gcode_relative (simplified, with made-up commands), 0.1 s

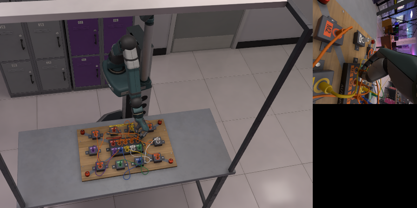R 120 510 73, 47 18 -86, -53 84 -11, 1, tips 16 36 124, 16 59 125, 7 44 65. Base. Camera 693 1546 1846, -35 -54 -77, -89 44 10

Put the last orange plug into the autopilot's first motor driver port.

G91 G1 X-0.1 Y1.1 Z-0.1 A0.0 B0.0 C0.0 S0.0
